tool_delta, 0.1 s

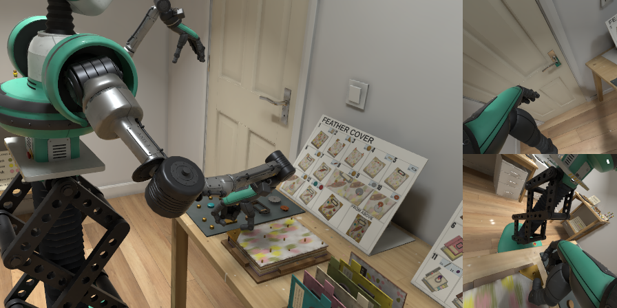R 44 607 959, -1 100 -4, -96 1 27, 23, tips 17 20 106, 16 74 108, 6 43 74, -10 41 65, -22 39 59. L -141 268 1569, 0 100 0, -81 0 -58, 96, tips 15 12 123, 21 -106 124, 4 -106 125, -13 -107 122, -28 -104 102. Base. Camera 651, 2 38 93, 100 -7 0

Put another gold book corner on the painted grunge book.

R467513499500500500499t500500500i501500500m500500499r500500501l500500500 L500500500 B500500500
